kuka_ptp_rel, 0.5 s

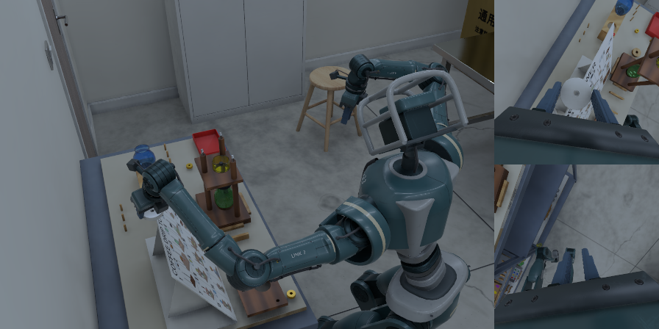R joints 125 56 -88 116 -66 102 48, 372 -219 287, 17 4 -98, 26 -97 1, 21. L joints 120 74 -81 71 -87 99 -12, 475 537 339, 49 -10 -87, -20 -98 0, 57. Torso joints 306. Base. Camera -426 1062 1252, 56 -56 -61, -73 -68 -5

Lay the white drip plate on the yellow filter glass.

R: PTP_REL {A1 -0.07, A2 0.05, A3 -0.04, A4 0.07, A5 -0.07, A6 -0.07, A7 -0.01}
L: PTP_REL {A1 1.20, A2 -7.57, A3 -1.62, A4 13.93, A5 -1.75, A6 -1.29, A7 28.80}
L: GRIP(53.6)
